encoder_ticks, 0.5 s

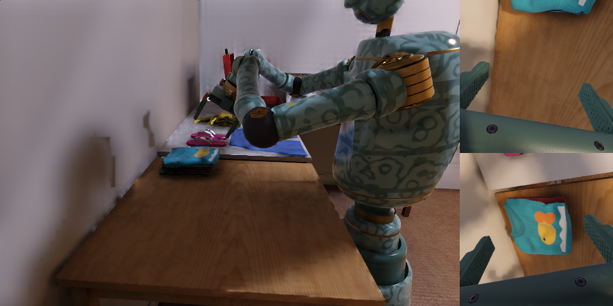R joints 71 38 -48 104 93 -117 -14, 586 -206 253, 46 9 -88, -86 -18 -47, 110. L joints 76 21 -62 105 91 -133 35, 557 83 240, 50 4 -87, -85 -18 -50, 110. Torso joints 299. Base. Camera 278 944 485, 23 -91 -35, -97 -25 2
2851,2482,1506,3234,3106,717,1884,110,2913,2283,1343,3242,3086,537,2442,110,299,0,0,2048

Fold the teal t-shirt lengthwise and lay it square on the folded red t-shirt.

2813,2488,1508,3258,3064,750,1877,88,2875,2286,1362,3226,3001,602,2340,88,299,0,0,2048
